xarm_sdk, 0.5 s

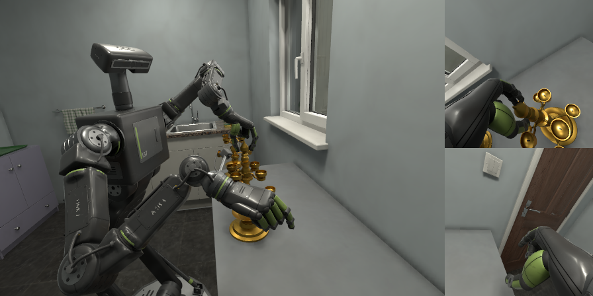R 553 -262 250, 43 16 -89, 86 -38 35, 41, tips 15 8 124, 15 85 125, 6 43 74, -10 40 66, -22 39 60. L 449 40 346, 0 -1 -100, -90 -43 1, 34, tips 16 -22 125, 24 -72 126, 6 -71 125, -10 -41 61, -22 -40 55. Base. Camera 555 -708 572, -23 93 -28, 97 22 -8
right.set_servo_cartesian([553.1, -262.3, 250.3, 158.7, -17.6, 72.7])
right.set_gripper_position(364)
right.move_thumb(14.8, 8.3, 124.4)
right.move_index(14.7, 85.4, 125.2)
right.move_middle(6.0, 43.5, 73.9)
right.move_ring(-9.8, 40.2, 65.9)
right.move_little(-21.6, 38.8, 59.5)
left.set_servo_cartesian([449.1, 39.8, 346.2, 179.7, -0.4, -64.5])
left.set_gripper_position(302)
left.move_thumb(15.7, -22.3, 124.5)
left.move_index(24.1, -71.9, 125.8)
left.move_middle(6.1, -71.0, 125.3)
left.move_ring(-10.3, -41.0, 60.9)
left.move_little(-21.9, -40.3, 55.3)
base.move(0.0, 0.0, 0.0)

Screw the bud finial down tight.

right.set_servo_cartesian([553.0, -262.3, 250.0, 158.6, -17.6, 72.7])
right.move_thumb(14.7, 8.6, 124.4)
right.move_index(14.7, 85.6, 125.2)
right.move_middle(5.8, 43.7, 73.5)
right.move_ring(-9.8, 40.0, 65.2)
right.move_little(-21.4, 38.8, 59.6)
left.set_servo_cartesian([449.9, 38.8, 346.8, 179.8, 0.0, -11.3])
left.set_gripper_position(299)
left.move_thumb(15.6, -22.5, 124.4)
left.move_index(24.0, -72.2, 125.8)
left.move_middle(6.0, -71.1, 125.3)
left.move_ring(-10.2, -41.0, 64.2)
left.move_little(-21.4, -39.2, 59.5)
